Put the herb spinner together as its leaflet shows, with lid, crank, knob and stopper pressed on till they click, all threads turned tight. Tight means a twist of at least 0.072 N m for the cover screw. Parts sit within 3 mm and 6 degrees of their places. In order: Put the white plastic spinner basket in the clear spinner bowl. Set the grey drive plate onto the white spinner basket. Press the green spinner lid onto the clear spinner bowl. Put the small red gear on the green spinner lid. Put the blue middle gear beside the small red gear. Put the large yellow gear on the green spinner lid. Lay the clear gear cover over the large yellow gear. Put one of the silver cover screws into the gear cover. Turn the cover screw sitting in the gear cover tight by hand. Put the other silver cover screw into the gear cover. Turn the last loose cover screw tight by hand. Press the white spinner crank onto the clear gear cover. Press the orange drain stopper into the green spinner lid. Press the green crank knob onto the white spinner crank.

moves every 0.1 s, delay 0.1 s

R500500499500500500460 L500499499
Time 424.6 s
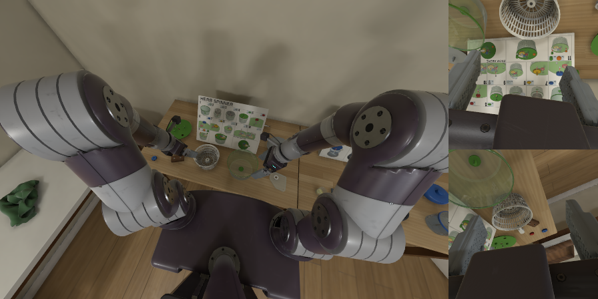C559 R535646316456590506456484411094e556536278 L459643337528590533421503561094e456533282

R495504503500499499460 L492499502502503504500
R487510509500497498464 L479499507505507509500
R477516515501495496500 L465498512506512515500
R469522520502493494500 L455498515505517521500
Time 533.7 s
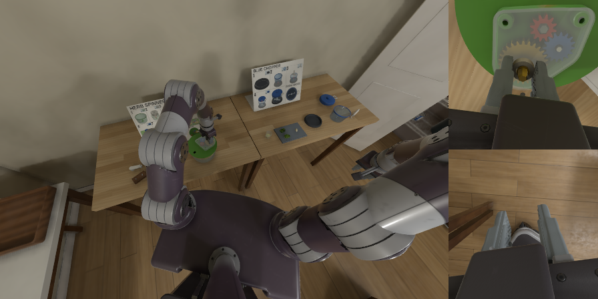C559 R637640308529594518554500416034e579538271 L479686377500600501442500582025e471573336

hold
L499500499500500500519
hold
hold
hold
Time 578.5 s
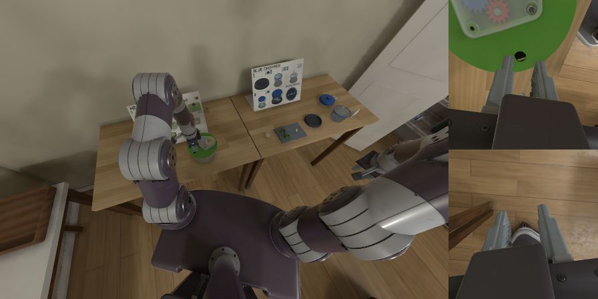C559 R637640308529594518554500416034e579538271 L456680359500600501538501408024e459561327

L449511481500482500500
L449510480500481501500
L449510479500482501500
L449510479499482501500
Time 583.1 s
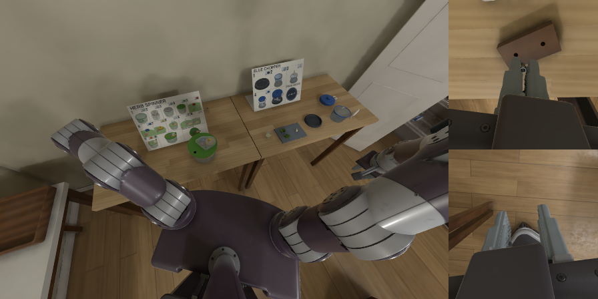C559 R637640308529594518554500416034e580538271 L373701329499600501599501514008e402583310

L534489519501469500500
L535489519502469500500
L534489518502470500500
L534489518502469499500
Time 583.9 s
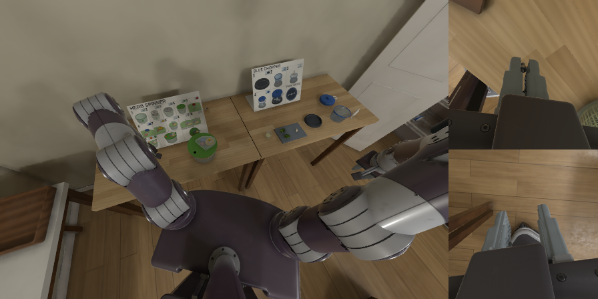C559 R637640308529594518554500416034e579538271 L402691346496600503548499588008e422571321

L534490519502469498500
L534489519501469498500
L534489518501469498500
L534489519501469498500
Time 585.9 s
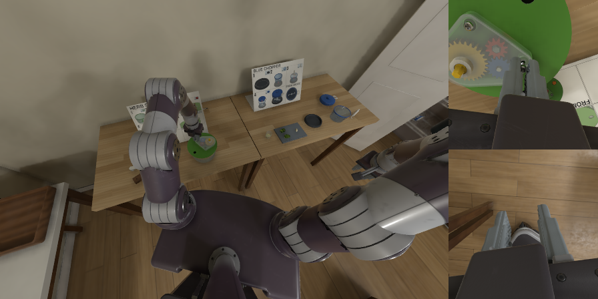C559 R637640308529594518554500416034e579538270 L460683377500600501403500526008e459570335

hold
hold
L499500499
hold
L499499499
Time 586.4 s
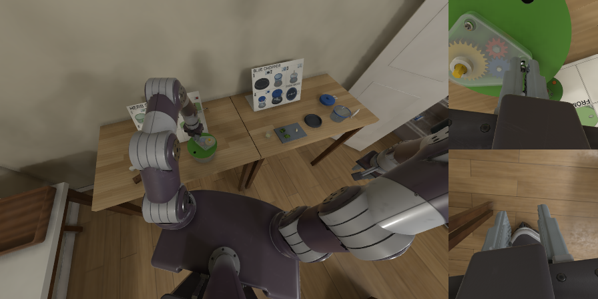C559 R637640308529594518554500416034e579538271 L460683377500600501403500526008e459570335

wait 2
L499500499
L499502500
L499504500
L499504500
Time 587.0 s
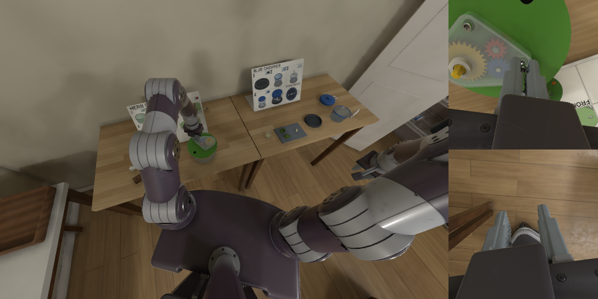C559 R637640308529594518554500416034e579538271 L459683377500600501403500526008e459570336

L499504499
L500504498
L500503499
hold
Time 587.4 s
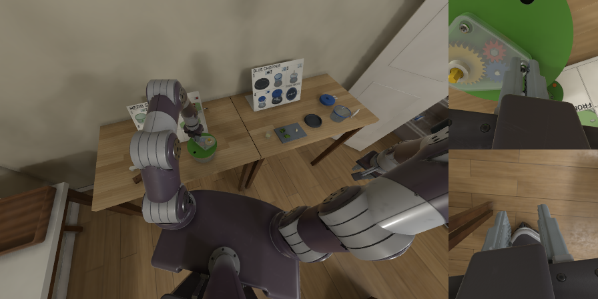C559 R637640308529594518554500416034e579538271 L459685377500600501403500526008e459572336

L499499499
hold
hold
hold
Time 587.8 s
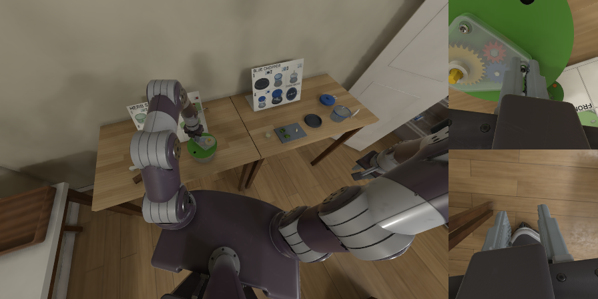C559 R637640308529594518554500416034e579538271 L459686377500600501403500526008e459572337

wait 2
L499500499500523500500
L499500499500546500500
L499500499500553500500
L499500499500553500500
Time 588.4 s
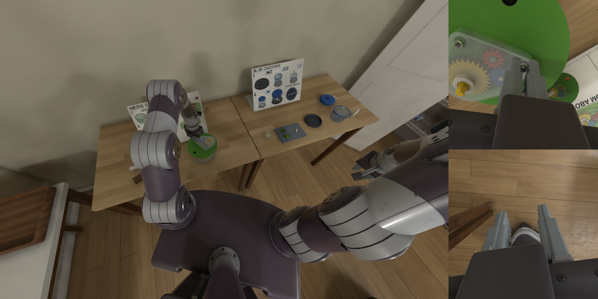C559 R637640308529594518554500416034e579538271 L459686378500600501418499558008e459572337

L499500499500553500500
L499500499499553500500
L499500499499553500500
L499500500500553500500
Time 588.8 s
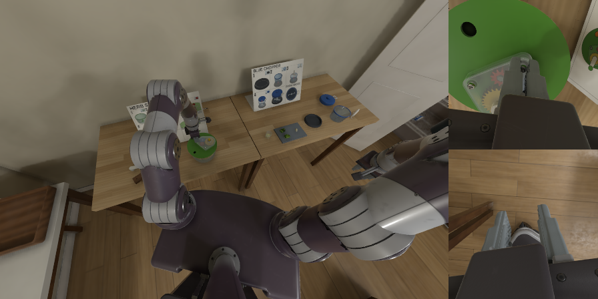C559 R637640308529594518554500416034e579538271 L459686377500600501486499599008e459572337

L499500500500554500500
L499500500500553500500
L499500500500553500500
L499500500500553500500
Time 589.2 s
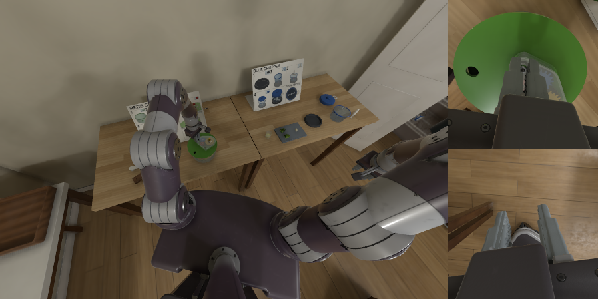C559 R637640308529594518554500416034e579538271 L459686378500600501563500578008e459572337

L499500500500554500500
L499500500500554500500
L499500500500553500500
L499500500500553500500
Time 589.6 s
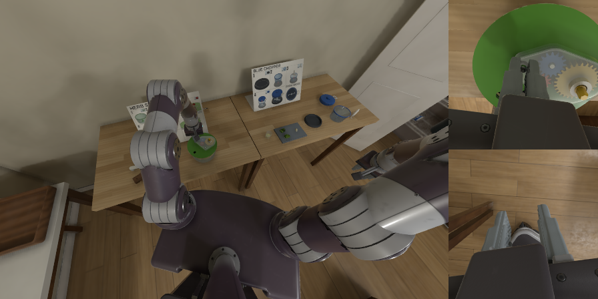C559 R637640308529594518554500416034e579538271 L459686378500600501600500506008e459572337

L499500500500553500500
L499500500500554500500
L499500500500553500500
L500500500500553500500
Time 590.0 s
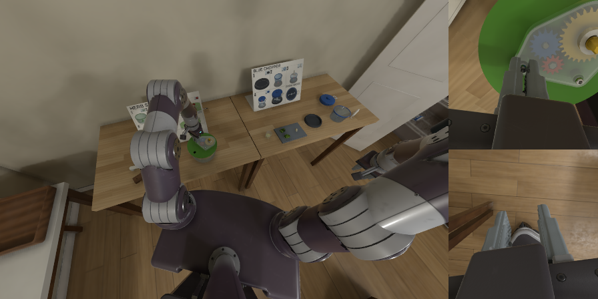C559 R637640308529594518554500416034e579538271 L459686378500600500573500431008e459572337

L500500500501553500500
L500500500501554500500
L500500500500553500500
L500499500500553500500
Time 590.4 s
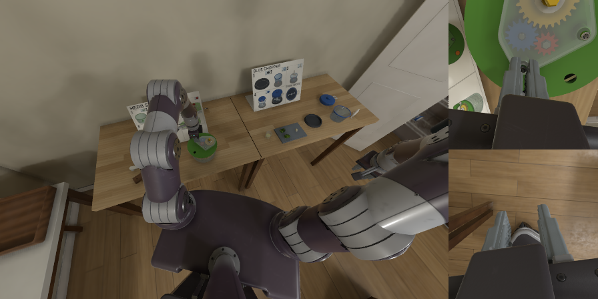C559 R637640308529594518554500416034e579538271 L459686378500600501499501400008e459572337

L500499499500554500500
L500499499500553499500
L500499499500553499500
L500499499500549500500
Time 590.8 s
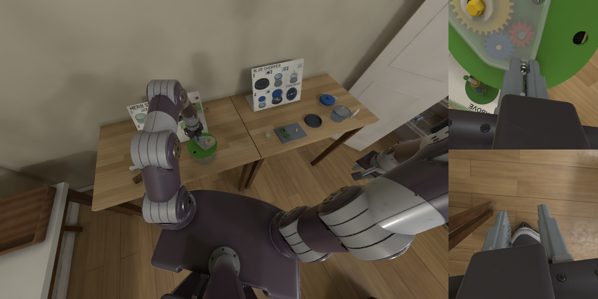C559 R637640308529594518554500416034e579538271 L459686377500600500426500433008e459572337

L500499499501530500500
hold
L499499499500501500500
hold
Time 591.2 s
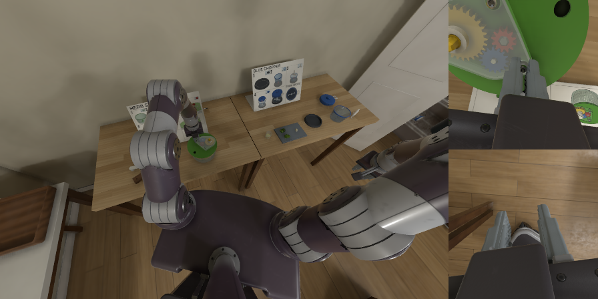C559 R637640308529594518554500416034e579538271 L459686377500600501404500474008e459572337

L499499499500500500510
L499499499500500500508
hold
hold
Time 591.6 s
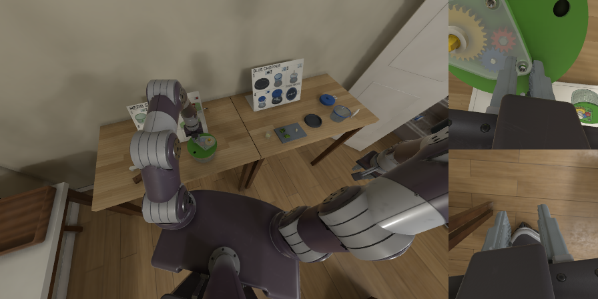C559 R637640308529594518554500416034e579538271 L459686377500600501403500474016e459572337

L500500499500496500500
L500500499500477500500
L500499499500457500500
L499499499500449500500
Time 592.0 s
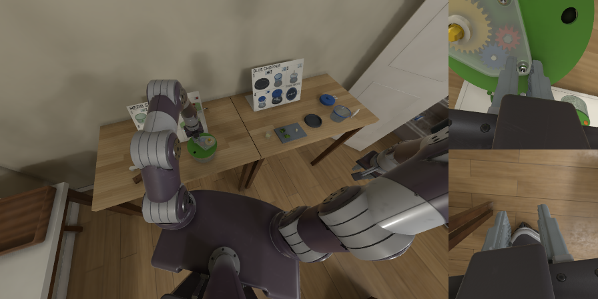C559 R637640308529594518554500416034e579538271 L459686377500600501413500451016e459572337

L499499499500447500500
L500499499500447500500
L500499499500447500500
L499499499500447500500
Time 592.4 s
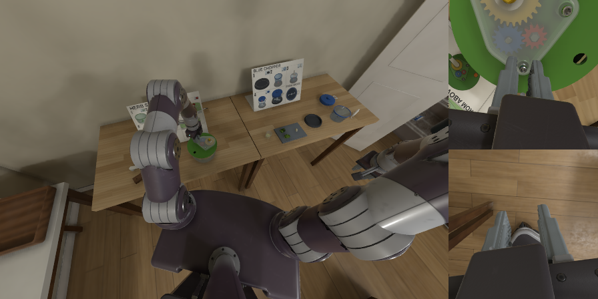C559 R637640308529594518554500416034e579538271 L459686377500600501476501403016e459572337

L499500499500446500500
L500500499500447500500
L500499499500447500500
L499499499500447500500
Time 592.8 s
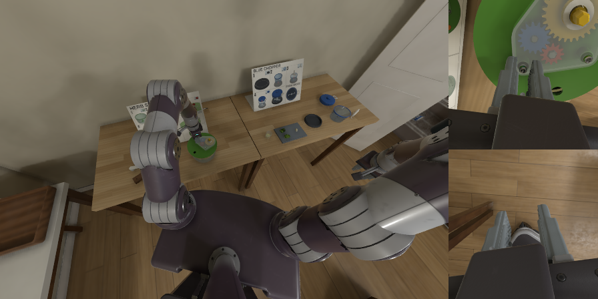C559 R637640308529594518554500416034e579538271 L459686377500600501555501416016e459572337

L499499499500447500500
L499499499500446500500
L500499499500447500500
L500499499500447500500
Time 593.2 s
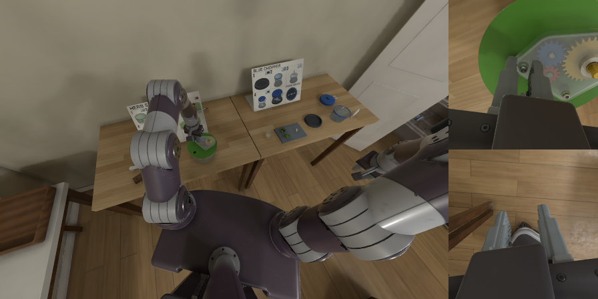C559 R637640308529594518554500416034e579538271 L459686377500600501599500483016e459572337

L499500499500447500500
L499500499500446500500
L500499499500446500500
L500499499500447500500
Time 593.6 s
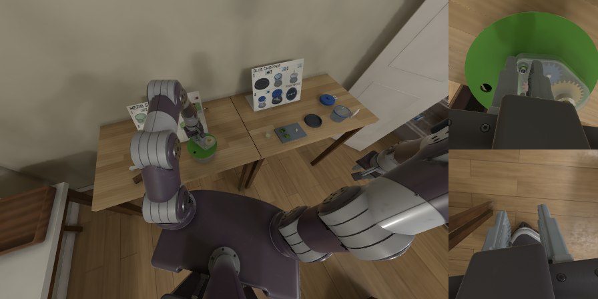C559 R637640308529594518554500416034e579538271 L459686377500600500585500552016e459572337

L499499499501447500500
L499499499501446500500
L500499499500447500500
L500499499500447500500
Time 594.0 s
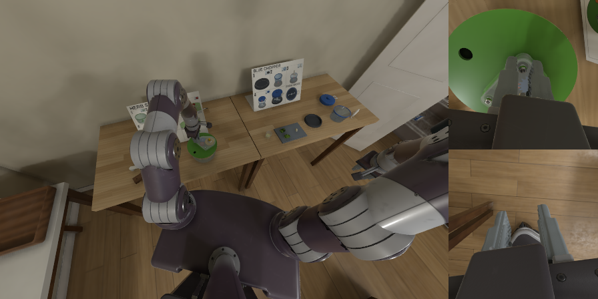C559 R637640308529594518554500416034e579538271 L459686377500600500510500600016e459572337

L499499499500446500500
L499499499500447500500
L500500499500447500500
L500500499501447500500
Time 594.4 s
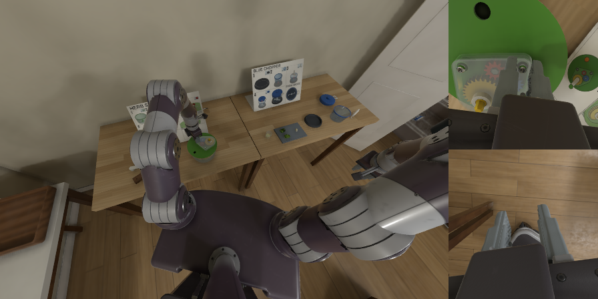C559 R637640308529594518554500416034e579538271 L459686377500600500433500575016e459572337

L499499500501451500500
L499499499500469500500
hold
L500499499500499500500
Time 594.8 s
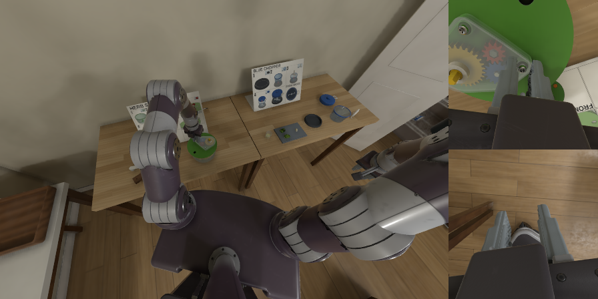C559 R637640308529594518554500416034e579538271 L459686377500600500403500526016e459572337

L500499499500500500484
hold
hold
hold
L499499499500504500500
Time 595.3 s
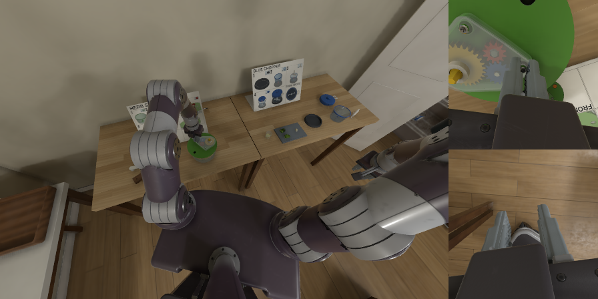C559 R637640308529594518554500416034e579538271 L459686377500600500403500526008e459572337

L499499499500523500500
L499499499500543500500
L499499499500552500500
L499499499500553500500
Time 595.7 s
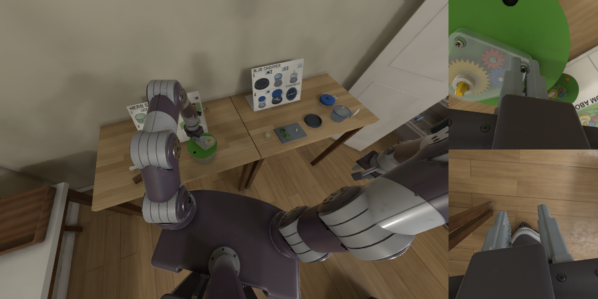C559 R637640308529594518554500416034e579538271 L459686377500600500418500557008e459572337

L499499499500554500500
L499499499500553500500
L499499499500553500500
L499499499500554500500
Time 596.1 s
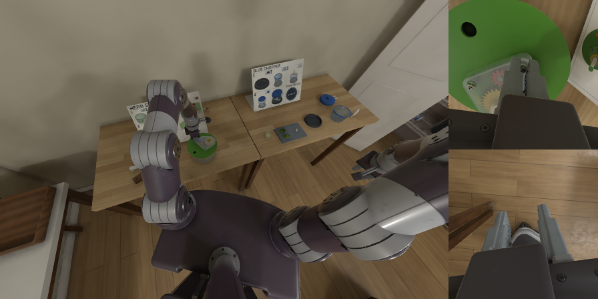C559 R637640308529594518554500416034e579538271 L459686377500600500485500599008e459572337

L499499499500554500500
L499499499500553500500
L499500499500553500500
L499500500500553500500
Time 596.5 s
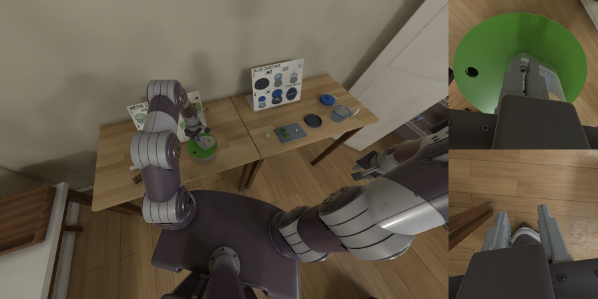C559 R637640308529594518554500416034e579538271 L459686377500600501563500578008e459572337

L499500500500554500500
L499500500500553500500
L499500500500553500500
L499500500500553500500
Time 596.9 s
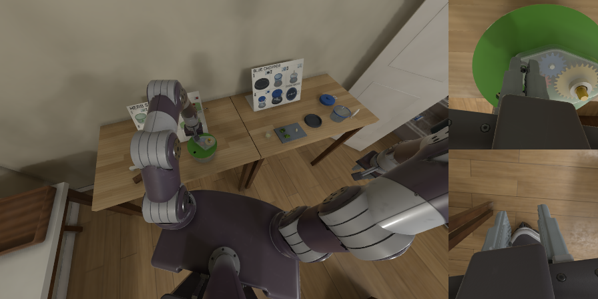C559 R637640308529594518554500416034e579538271 L459686378500600501600500506008e459572337

L499500500500553500500
L499500500500553500500
L499500500500553500500
L499500499500553500500
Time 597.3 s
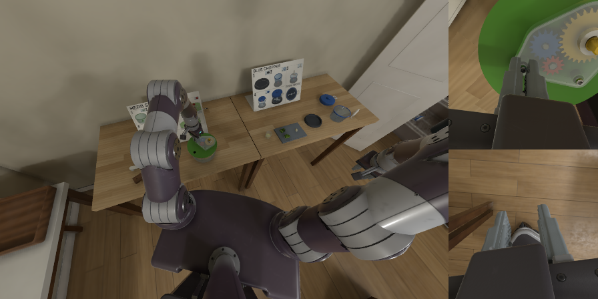C559 R637640308529594518554500416034e579538271 L459686378500600501579500439008e459572337

L499500499501553500500
L499500499500554500500
L499500499500554500500
L499500499500553500500
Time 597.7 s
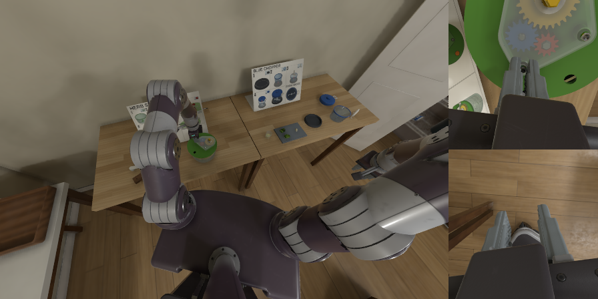C559 R637640308529594518554500416034e579538271 L459686378500600501499501400008e459572337

L499500499500553500500
L499500499500553500500
L499500499500553500500
L499500499500550500500
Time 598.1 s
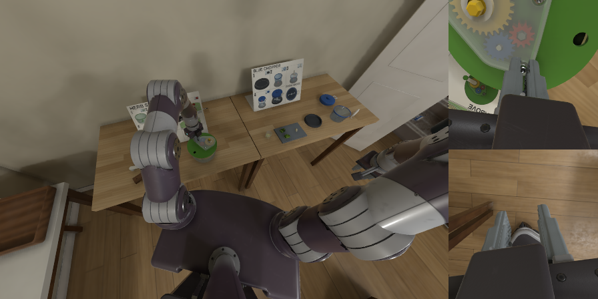C559 R637640308529594518554500416034e579538271 L459686377500600501426500432008e459572337

L499500499500530500500
L499500499500510500500
hold
hold
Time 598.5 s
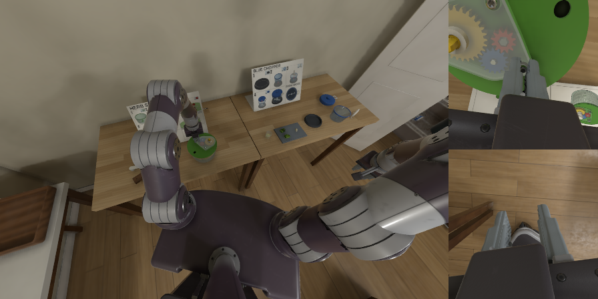C559 R637640308529594518554500416034e579538271 L459686377500600501403500474008e459572337

L499500499500500500510
L499500499500500500508
hold
hold
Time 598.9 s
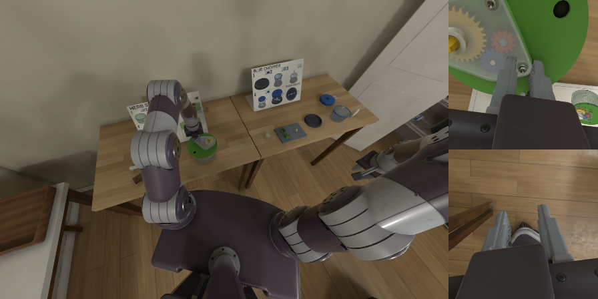C559 R637640308529594518554500416034e579538271 L459686377500600500403500474016e459573337

L500499500500496500500
L500499499500477500500
L500499499500457500500
L499499499501449500500
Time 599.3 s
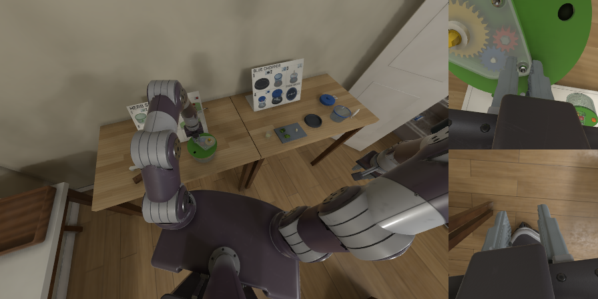C559 R637640308529594518554500416034e579538271 L459686377500600500409500459016e459573337

L499499499501447500500
L499499499500446500500
L500499499500447500500
L500499499500447500500
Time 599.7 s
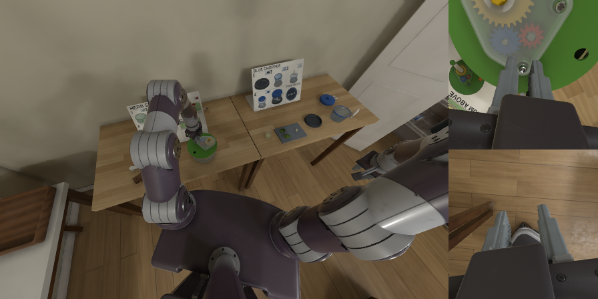C559 R637640308529594518554500416034e579538271 L459686377500600501466501406016e459572337

L499500499500447500500
L499500499500447500500
L500499499500447500500
L500499499500446500500
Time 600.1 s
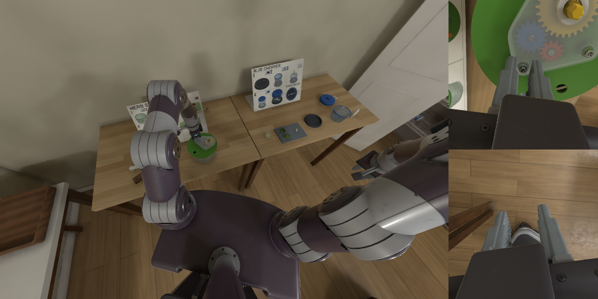C559 R637640308529594518554500416034e579538271 L459686377500600501545501411016e459572337

L499499499500447500500
L499499499500447500500
L499499499501447500500
L500499499501447500500
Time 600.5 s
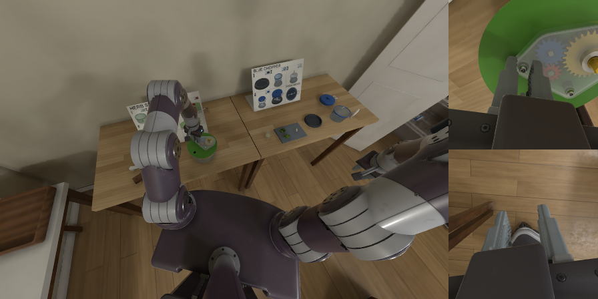C559 R637640308529594518554500416034e579538271 L459686377499600500596501473016e459572337

L500500499500447499500
L500500499500447499500
L499499499500447500500
L499499499500447500500
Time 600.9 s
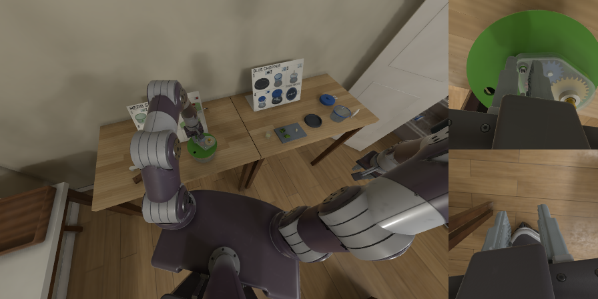C559 R637640308529594518554500416034e579538271 L459686377500600501585500552016e459573337

L500499499500447500500
L500499499500447500500
L499499500500446500500
L499499499500446500500
